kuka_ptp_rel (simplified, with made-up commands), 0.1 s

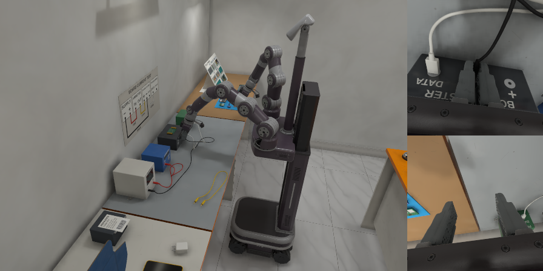R joints 49 -6 17 139 57 23 -101, 296 -349 959, 43 0 -90, 0 100 0, 60. L joints -16 53 0 84 -9 29 24, 589 55 849, 27 0 -96, 0 100 0, 9. Torso joints 649. Base. Camera 48 1699 1869, 21 -84 -50, -97 -25 2

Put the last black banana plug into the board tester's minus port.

L: PTP_REL {A1 0.01, A2 -0.07, A3 -0.01, A4 0.05, A5 0.07, A6 0.02, A7 -0.09}
L: GRIP(25.2)
